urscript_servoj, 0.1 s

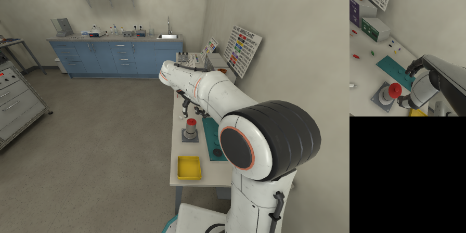R joints -34 15 89 -69 106 79, 571 183 203, 1 0 -100, 31 -95 1, 82, tips 21 15 177, 33 117 178, 9 118 178, -14 57 94, -30 56 84. Torso joints 459. Camera 23 176 682, 72 17 -68, 23 -97 0
servoj([-0.5977, 0.2684, 1.5593, -1.2106, 1.8477, 1.3713])
rq_move(102)
set_thumb([0.021, 0.015, 0.177])
set_index([0.033, 0.117, 0.178])
set_middle([0.009, 0.118, 0.178])
set_ring([-0.014, 0.057, 0.094])
set_little([-0.030, 0.056, 0.084])
set_torso([0.459])

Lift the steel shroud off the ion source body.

servoj([-0.6097, 0.3442, 1.5206, -1.1930, 1.8713, 1.4519])
rq_move(101)
set_thumb([0.022, 0.014, 0.177])
set_ring([-0.014, 0.058, 0.094])
set_little([-0.030, 0.056, 0.085])
